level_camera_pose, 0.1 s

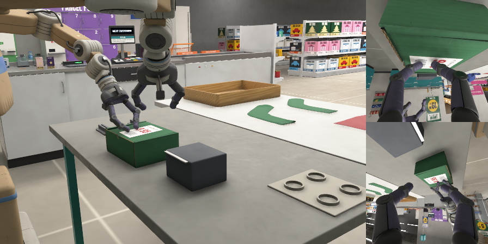R -69 166 847, -7 77 64, -99 0 -10, 59, tips 0 -38 146, 0 38 147. L -171 267 1025, 48 76 -44, 70 -2 72, 17, tips 0 17 146, 0 -17 147. Base. Camera 358, -1 24 97, 100 3 0
R483542462493577564401500490059t500500500i500500500 L457567506548576456570498572017t500500500i500500500 B500500500

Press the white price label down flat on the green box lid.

R483542462493577564401500490060 L457568506547577456570498572018t500501501
